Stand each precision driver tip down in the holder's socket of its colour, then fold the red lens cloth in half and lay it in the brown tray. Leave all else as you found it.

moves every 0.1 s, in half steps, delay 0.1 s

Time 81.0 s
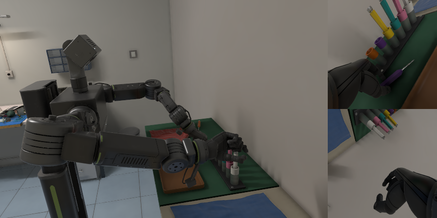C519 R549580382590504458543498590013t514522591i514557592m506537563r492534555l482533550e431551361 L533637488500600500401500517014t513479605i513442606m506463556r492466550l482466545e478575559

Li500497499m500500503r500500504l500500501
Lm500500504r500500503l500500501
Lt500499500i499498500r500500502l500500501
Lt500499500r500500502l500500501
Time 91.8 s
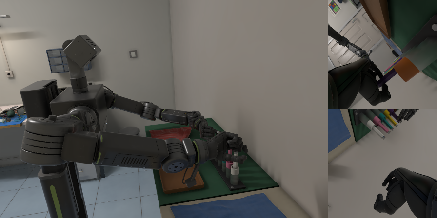C519 R549580382590504458543498590013t514522591i514557592m506537563r492534555l482533550e431551361 L551610468580501440560502580008t515477591i515449591m505462552r491465547l482465543e470607557

Lt499503500m500501505l500501503
Lt500499500i499497500r500500504
L487496510t500503500i499494500m500500505r500501504l501502503
L474494521t499507500i499490500m500500505l501501503
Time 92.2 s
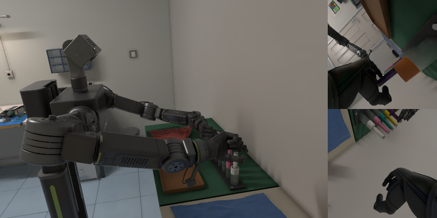C519 R549580382590504458543498590013t514522591i514557592m506537563r492534555l482533550e431551361 L551610468580501440560502580013t514479591i514444591m505463557r492466550l482466546e470607557

L462488544498490505500i499491500m500500505
L456482566495476513500r500500502
L458480580489460522500l500500502
L463482584485448528500r500500502
